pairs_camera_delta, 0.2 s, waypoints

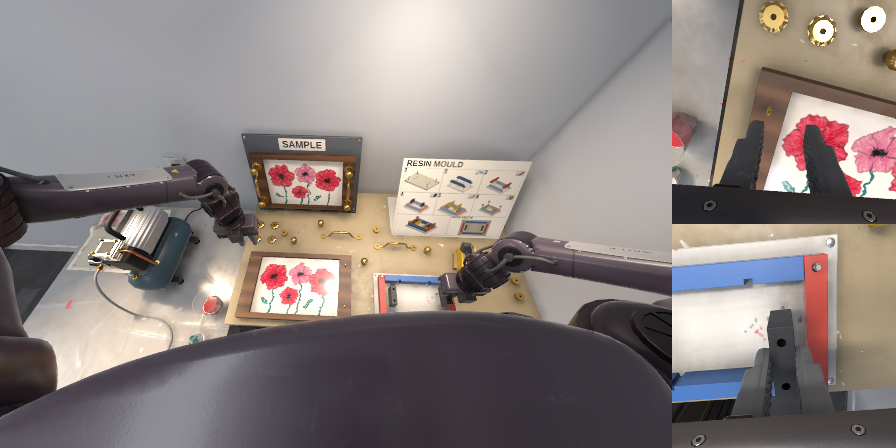R 341 211 679, 0 52 85, 100 3 -2, 17. L -283 56 721, 0 52 85, 99 -11 7, 30. Base. Camera 790, 0 -52 -86

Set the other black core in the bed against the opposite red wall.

R: position x=+0 y=+3 z=+9 rotation rx=-0.1 ry=+0.2 rz=+0.5 grip=-17 | L: position x=+0 y=+0 z=+0 | base forward=+0 left=+0 turn_left=+0.0
